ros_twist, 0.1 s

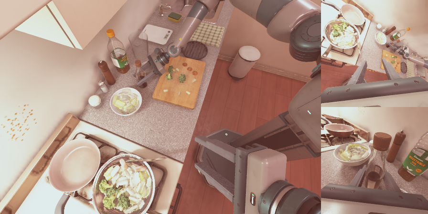R 569 -606 64, 87 0 -50, 0 -100 0, 56. L 524 -88 365, 15 -62 -77, -30 -77 56, 58. Camera 633 -68 737, -15 -42 -89, -92 38 -2

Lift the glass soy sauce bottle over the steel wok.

right_twist: {linear: {x: 0.005, y: 0.028, z: 0.100}, angular: {x: 0.00, y: 0.00, z: 0.00}}
right_gripper: {position: 0.046}
left_twist: {linear: {x: 0.002, y: -0.043, z: -0.020}, angular: {x: 0.10, y: -0.22, z: -0.18}}
left_gripper: {position: 0.055}
